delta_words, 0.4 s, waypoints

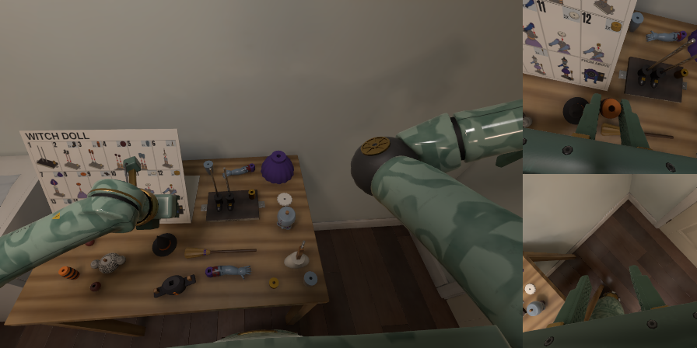R 458 306 257, 16 94 29, 89 -1 -46, 52. L -231 498 286, 0 87 50, 100 -1 2, 25. Base. Head -3 52. Camera 680, 0 79 61, 100 0 0

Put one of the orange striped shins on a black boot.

R right 0 tipaway 0 L right 90 up 61 away 97 cw 7 close 25
